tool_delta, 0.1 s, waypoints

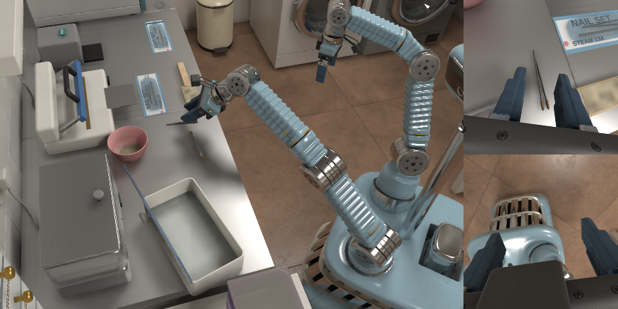R 343 969 1222, 0 100 0, 48 0 88, 94. L -107 925 957, -69 70 16, 15 -8 99, 36. Camera 1891, 2 76 65, 100 -2 0

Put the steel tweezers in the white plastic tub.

R500500500 L499503517500504513500
